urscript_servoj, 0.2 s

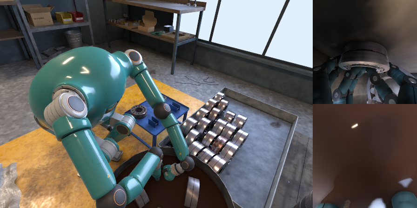R joints 89 47 -79 105 48 -74 -51, 442 -84 225, 1 2 -100, -72 69 0, 3, tips 0 -11 145, 12 9 146, -12 9 147. L joints 101 5 -77 21 -71 81 -38, 438 -85 212, -65 -28 -71, 40 -91 -1, 91, tips 0 53 145, 12 -56 147, -12 -54 147. Torso joints 68. Base. Camera 575 -547 1114, -24 76 -60, 94 34 5
servoj([1.5470, 0.8180, -1.3868, 1.8298, 0.8453, -1.2871, -0.8962]) # right
rq_move(249) # right
set_thumb([0.000, -0.011, 0.145]) # right
set_index([0.012, 0.009, 0.146]) # right
set_middle([-0.012, 0.009, 0.147]) # right
servoj([1.7550, 0.0911, -1.3459, 0.3578, -1.2375, 1.4224, -0.6647]) # left
rq_move(70) # left
set_thumb([0.000, 0.053, 0.145]) # left
set_index([0.012, -0.056, 0.147]) # left
set_middle([-0.012, -0.054, 0.147]) # left
set_torso([0.068])
set_base([0.000, 0.000, 0.0000])

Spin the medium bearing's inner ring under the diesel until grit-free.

servoj([1.6296, 0.8159, -1.5123, 1.8072, 0.8803, -1.2152, -1.3711]) # right
rq_move(197) # right
set_thumb([0.000, -0.024, 0.149]) # right
set_index([0.012, 0.013, 0.147]) # right
set_middle([-0.012, 0.030, 0.152]) # right
servoj([1.7607, 0.0996, -1.3450, 0.3712, -1.2335, 1.4286, -0.6592]) # left
rq_move(99) # left
set_thumb([0.000, 0.005, 0.134]) # left
set_index([0.012, -0.013, 0.141]) # left
set_middle([-0.012, -0.013, 0.141]) # left
set_base([0.000, 0.000, 0.0001])
